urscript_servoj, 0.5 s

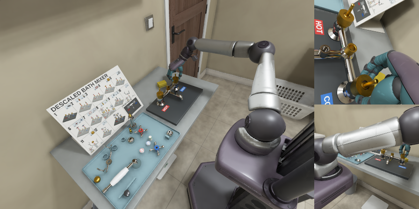R joints 67 71 78 71 -36 65 -62, 593 -200 926, -1 0 -100, 59 81 -1, 33, tips 15 22 124, 24 71 125, 6 70 125, -10 40 61, -21 40 55. Torso joints 632. Base. Camera 121 470 1504, 50 -50 -71, -76 -64 -9
servoj([1.1689, 1.2329, 1.3568, 1.2354, -0.6261, 1.1378, -1.0755])
rq_move(166)
set_thumb([0.015, 0.022, 0.124])
set_index([0.024, 0.071, 0.125])
set_middle([0.006, 0.070, 0.125])
set_ring([-0.010, 0.040, 0.061])
set_little([-0.021, 0.040, 0.055])
set_torso([0.632])
set_base([0.000, 0.000, 0.0000])

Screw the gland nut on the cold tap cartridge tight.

servoj([0.9824, 0.6783, 0.7560, 1.6723, -0.7181, 0.3749, 0.2565])
rq_move(205)
set_thumb([0.018, 0.050, 0.116])
set_index([0.022, 0.056, 0.121])
set_middle([0.006, 0.056, 0.120])
set_ring([-0.010, 0.041, 0.058])
set_little([-0.021, 0.040, 0.052])
